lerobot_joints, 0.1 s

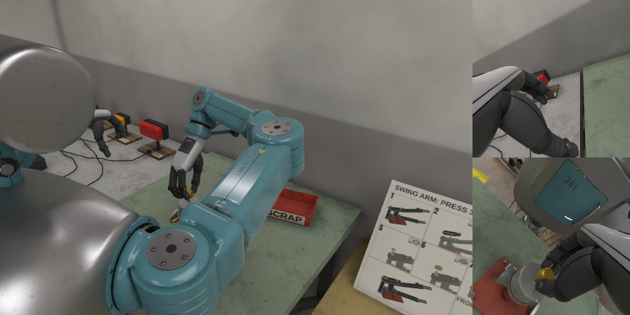R joints 109 17 -96 72 134 -100 -105, 459 -75 993, 0 0 -100, -95 30 0, 16, tips 15 31 124, 22 61 125, 4 62 126. L joints 58 31 -21 121 35 -102 49, 558 201 1040, 21 -24 -95, -98 -12 -18, 76, tips 15 -1 125, 21 -92 125, 4 -92 125. Torso joints 247. Base. Camera -172 -392 1460, 84 26 -47, 30 -95 1
{"right_j1.pos": 108.9, "right_j2.pos": 17.3, "right_j3.pos": -95.8, "right_j4.pos": 72.4, "right_j5.pos": 134.2, "right_j6.pos": -100.0, "right_j7.pos": -104.7, "right_grip.pos": 17, "right_thumb_x.pos": 15.1, "right_thumb_y.pos": 30.8, "right_thumb_z.pos": 124.2, "right_index_x.pos": 21.6, "right_index_y.pos": 61.2, "right_index_z.pos": 125.3, "right_middle_x.pos": 4.2, "right_middle_y.pos": 62.4, "right_middle_z.pos": 125.5, "left_j1.pos": 58.4, "left_j2.pos": 31.3, "left_j3.pos": -21.0, "left_j4.pos": 121.3, "left_j5.pos": 35.4, "left_j6.pos": -101.7, "left_j7.pos": 48.9, "left_grip.pos": 79, "left_thumb_x.pos": 15.3, "left_thumb_y.pos": -1.5, "left_thumb_z.pos": 124.7, "left_index_x.pos": 21.1, "left_index_y.pos": -92.3, "left_index_z.pos": 125.1, "left_middle_x.pos": 4.1, "left_middle_y.pos": -92.3, "left_middle_z.pos": 125.3, "t1.pos": 246.8, "forward.pos": 0.0, "left.pos": 0.0, "turn_left.pos": 0.0}

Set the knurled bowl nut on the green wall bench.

{"right_j1.pos": 109.8, "right_j2.pos": 26.0, "right_j3.pos": -96.2, "right_j4.pos": 82.0, "right_j5.pos": 135.3, "right_j6.pos": -85.0, "right_j7.pos": -83.9, "right_grip.pos": 1, "right_thumb_x.pos": 16.1, "right_thumb_y.pos": 40.3, "right_thumb_z.pos": 121.7, "right_index_x.pos": 20.8, "right_index_y.pos": 54.8, "right_index_z.pos": 123.1, "right_middle_x.pos": 4.1, "right_middle_y.pos": 58.4, "right_middle_z.pos": 123.5, "left_j1.pos": 58.5, "left_j2.pos": 31.4, "left_j3.pos": -20.9, "left_j4.pos": 121.4, "left_j5.pos": 35.4, "left_j6.pos": -101.8, "left_j7.pos": 48.9, "left_grip.pos": 79, "left_thumb_x.pos": 15.4, "left_thumb_y.pos": -1.2, "left_thumb_z.pos": 124.7, "left_index_x.pos": 21.1, "left_index_y.pos": -92.2, "left_index_z.pos": 125.5, "left_middle_x.pos": 4.1, "left_middle_y.pos": -91.8, "left_middle_z.pos": 125.3, "t1.pos": 246.2, "forward.pos": 0.0, "left.pos": 0.1, "turn_left.pos": 0.0}
